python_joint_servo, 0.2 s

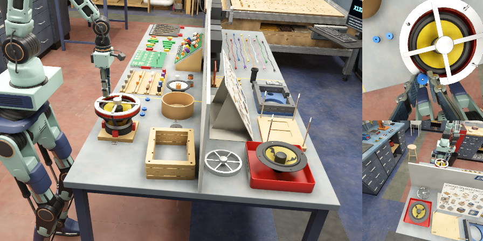R joints 1 8 14 137 -4 36 13, 337 63 171, 0 -1 -100, 4 -100 1, 23. Torso joints 437. Base. Camera 757 -1195 831, -6 85 -53, 99 10 4
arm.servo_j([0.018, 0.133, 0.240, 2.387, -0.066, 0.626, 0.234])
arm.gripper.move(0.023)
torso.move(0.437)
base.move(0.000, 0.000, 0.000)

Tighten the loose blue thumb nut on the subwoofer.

arm.servo_j([-0.038, 0.132, 0.181, 2.382, -0.039, 0.628, 0.715])
arm.gripper.move(0.019)
